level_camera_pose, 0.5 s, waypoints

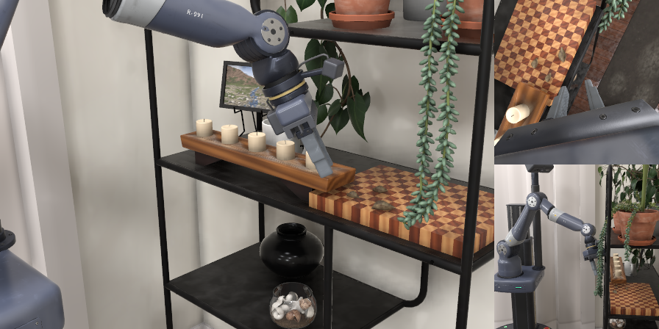R 113 328 977, 43 90 -6, -12 -1 -99, 32. Camera 438, -1 32 95, 100 3 0
R528582494543590494488499401032

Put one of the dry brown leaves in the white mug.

R553595515559579514524499403032
